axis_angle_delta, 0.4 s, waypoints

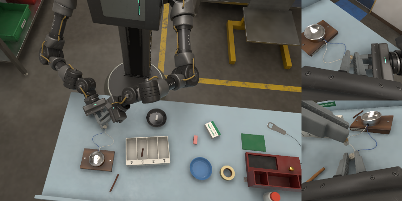R 642 -13 895, 72 52 -45, 58 -81 -1, 16. L 646 -7 967, 38 -63 -67, -85 -52 0, 11. Camera 1006 248 1946, -45 -5 -89, -15 99 2

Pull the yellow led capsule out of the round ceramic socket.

right position: 0.0 0.0 0.0; gripper: 3.8
left position: 2.0 7.4 2.2; rotation: 0.03 0.13 0.99 9.2; gripper: 0.0
